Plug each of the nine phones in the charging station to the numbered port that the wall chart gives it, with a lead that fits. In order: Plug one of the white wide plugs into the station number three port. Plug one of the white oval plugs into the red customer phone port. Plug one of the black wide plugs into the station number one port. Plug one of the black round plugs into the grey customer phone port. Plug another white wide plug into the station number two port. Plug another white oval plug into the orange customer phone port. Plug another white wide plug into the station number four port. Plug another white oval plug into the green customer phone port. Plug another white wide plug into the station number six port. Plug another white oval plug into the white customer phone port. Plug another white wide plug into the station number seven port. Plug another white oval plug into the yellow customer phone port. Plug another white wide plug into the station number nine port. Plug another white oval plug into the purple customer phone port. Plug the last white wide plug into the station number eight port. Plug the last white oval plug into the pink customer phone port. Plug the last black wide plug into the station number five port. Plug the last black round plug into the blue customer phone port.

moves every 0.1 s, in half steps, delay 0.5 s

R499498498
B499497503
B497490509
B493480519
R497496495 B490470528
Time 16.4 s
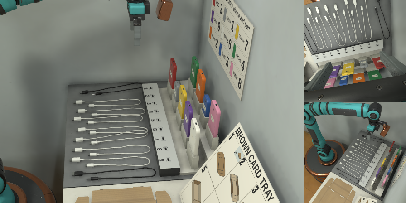C534 R491664585500600500486500599110

B487461537
B485452545
B484445553
B482438558
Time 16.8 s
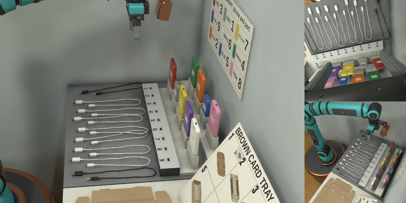C534 R489664585500600500484500599110

B481434562
B480431565
B480430566
B480431566
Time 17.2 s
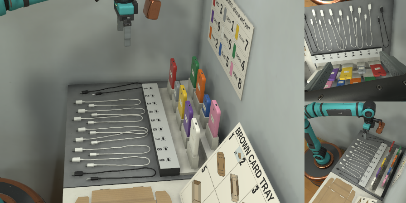C534 R478664583500600500472500596110

B481433564
B482437560
B483442555
B484449548
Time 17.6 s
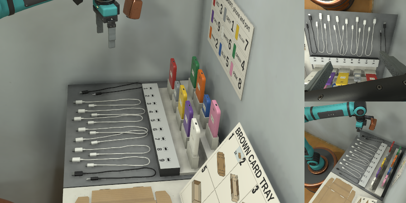C534 R463664577500600500455500589110

B486457541
B489466532
B493476523
B496486513
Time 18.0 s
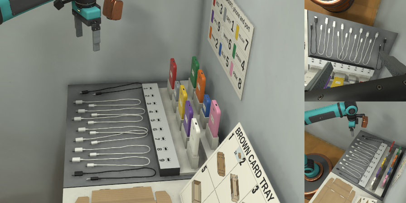C534 R450664570500600500440500580110

hold
hold
hold
R500526507498506504460
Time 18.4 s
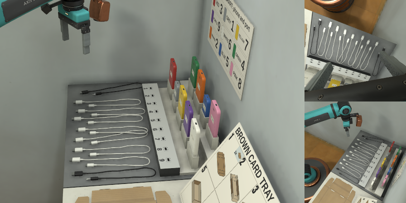C534 R443664564500600500433500574110

R501556516495514511460
R505592531491522519460
R505608535491526521460
R504616541489528522474
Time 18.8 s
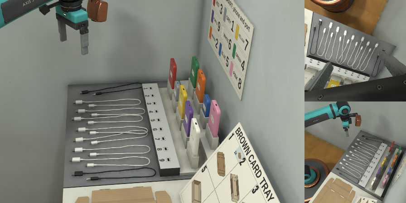C534 R443664564500600500432500574110

R503618539489528522500
R504618541489528522500
R504620541490528524500
R504618541490528524500
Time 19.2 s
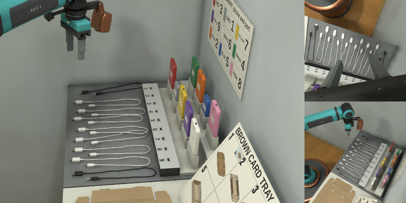C534 R443678569491599496441498581040

R504618541490530524500
R504618541489530522500
R506614540491528521500
R504602537492524520500
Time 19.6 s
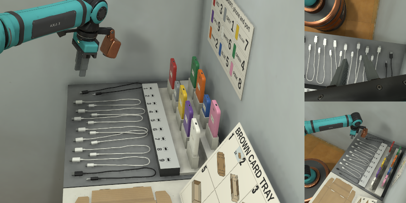C534 R444700576476597492457496590034

R505586531493520517500
R503562522495516513500
R503542515496512508500
R500520507
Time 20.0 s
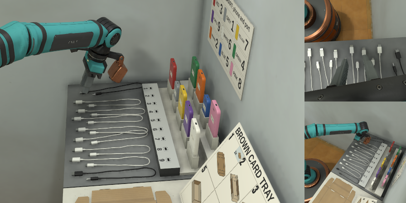C534 R445721584460591491474498597034

hold
hold
hold
hold
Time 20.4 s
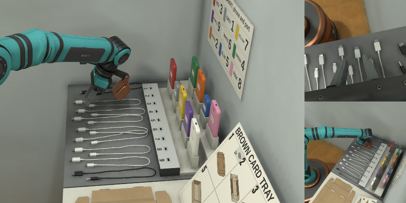C534 R446735589451587493485500599034

hold
R500496497
R499494496
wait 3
R489514498501502502495
R478528496
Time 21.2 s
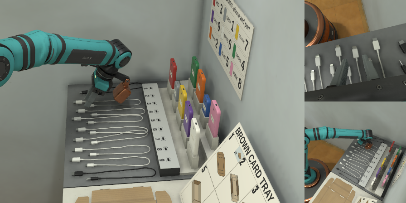C534 R446736590451587493486500599034

R472536495
R476530497
R483526497
R489520498
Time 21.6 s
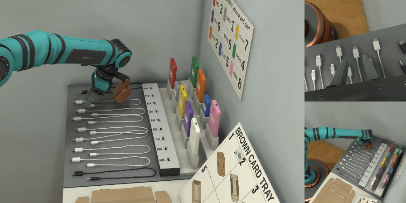C534 R446736589451587493486500599034

R495512496
hold
hold
R499498498500502500471
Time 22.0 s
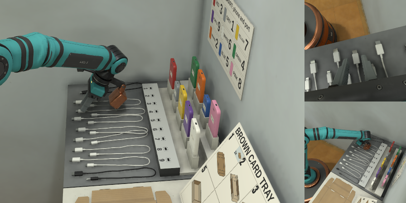C534 R441742589450586494487500599029

hold
hold
hold
hold
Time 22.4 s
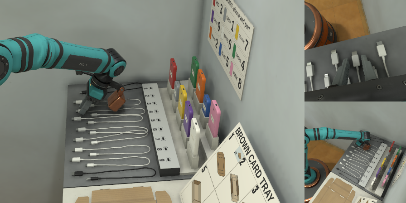C534 R441744589450586494487500599029

hold
R507478500502500489500
R516458501502500479500
R528442505504498468500
R539446507505498462500
R552460512506500457500
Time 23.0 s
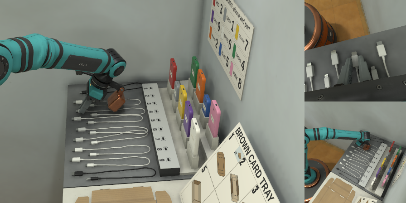C534 R441744589450586494488500599015

R560472516506500457500
R564480518506500457500
R565484520506500457500
R565482520507500454500
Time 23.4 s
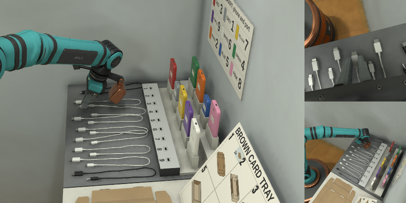C534 R445737590465594495487500599015

R565480520507500454500
R565480520507498454500
R565480520508498455500
R565478520508498455500
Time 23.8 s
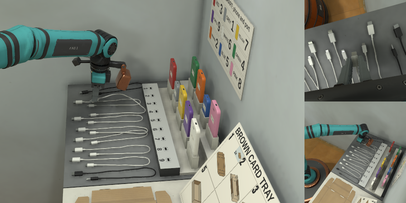C534 R456733593490600499487500599015

R565476520508500455500
R565476520507500454500
R564478518507500454500
R564476518507500454500
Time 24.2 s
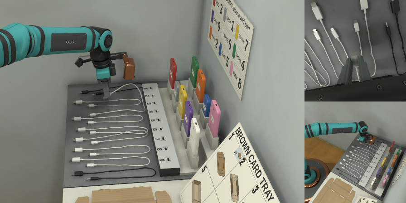C534 R468730597518598502486500599015

R565476516508500455500
R569482508506500457500
R573492496506500457500
R578506479505500455500
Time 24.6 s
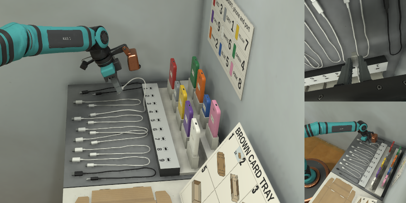C534 R480726601544590506486500599015

R581516465506500457500
R573522458507498461500
R565522460506498467500
R547516470504500475500
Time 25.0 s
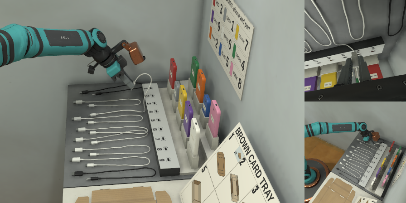C534 R492723603566575509486500599015

R531512478503500483500
R518506487
hold
hold
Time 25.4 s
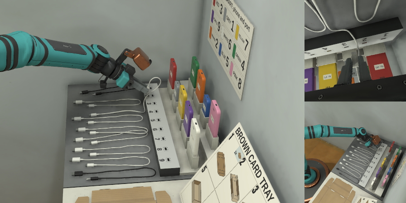C534 R505726597582556512485500599015

hold
hold
R499502496499502498500
R501506494
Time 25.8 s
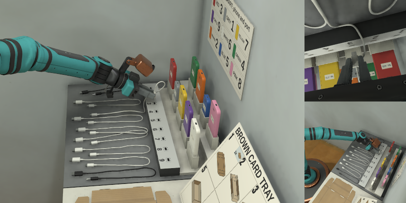C534 R510728594586550513485499599015

R501510494
R500510497
R499510498
R499510498
R499510498
R500510497
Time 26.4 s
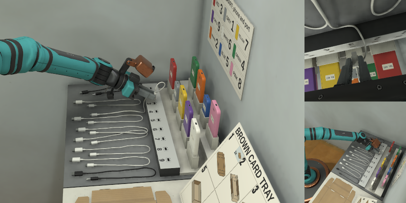C534 R510729594586549512486500599015

R500510497
R500510497
R502512499
R500514497
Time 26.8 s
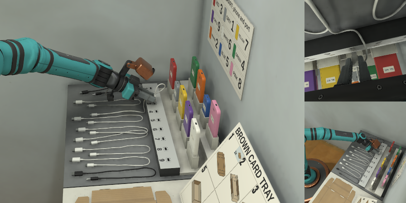C534 R510731594586549512486500599015

R500516497
R500518497
R500516497
R500514497
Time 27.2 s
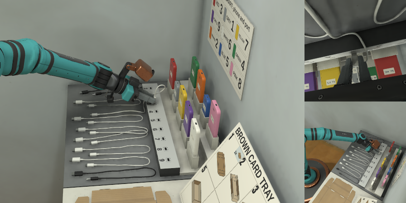C534 R510733594587549512486500599015

R500498497500500500500
R500498497500500503500
hold
hold
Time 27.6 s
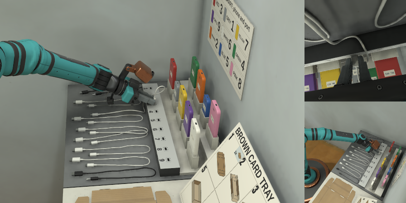C534 R510734594587548512486500599015

hold
hold
R500498497500500500515
R500498497500500503513
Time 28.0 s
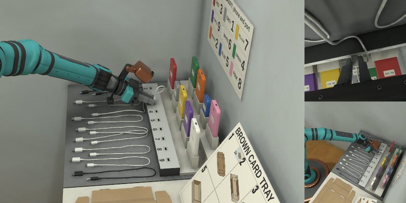C534 R510734594587549512486500599015

hold
hold
hold
R479490495
R454482491
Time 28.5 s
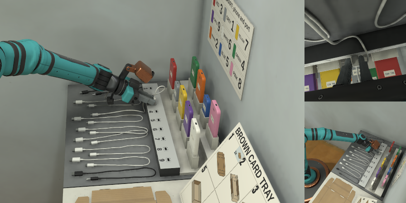C534 R510734594586549512486500599028

R436482486498500511505
R436490486497500527500
R445500487494500541497
R451506490495500545500
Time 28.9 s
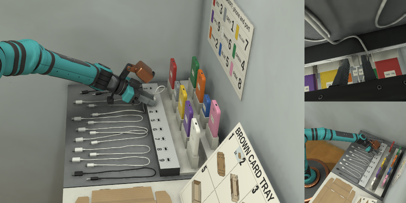C534 R509734594586550512486500599028

R455508488493500546500
R456508489493500546500
R456506489492500545500
R453504489494500543500
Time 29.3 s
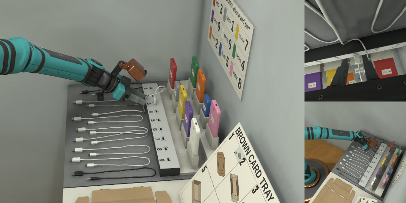C534 R498733592579560511486500599030

R453504489495500545500
R452504487495500545500
R455504488493500546500
R453504489493500546500
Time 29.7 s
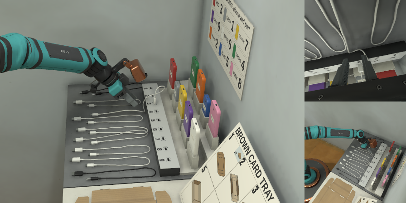C534 R490734590559580508486500599030

R453502489493502546500
R452502487493502546500
R454502486492500545500
R454502486492500545500
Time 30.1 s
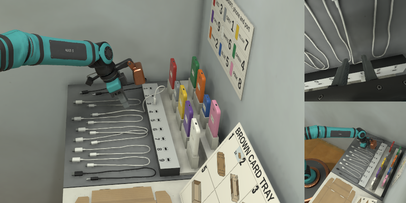C534 R482736589536593505486500599030

R454500486492500545500
R454498486493502546500
R452498487493500546500
R454498486492500545500
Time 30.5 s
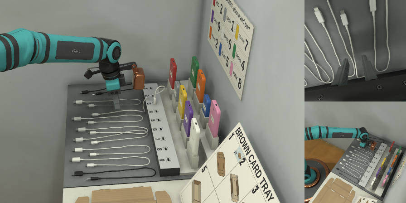C534 R473736587508600501486500599030

R458496488493500539500
R465496488494502533500
R474498491495500528500
R481498494497500519500
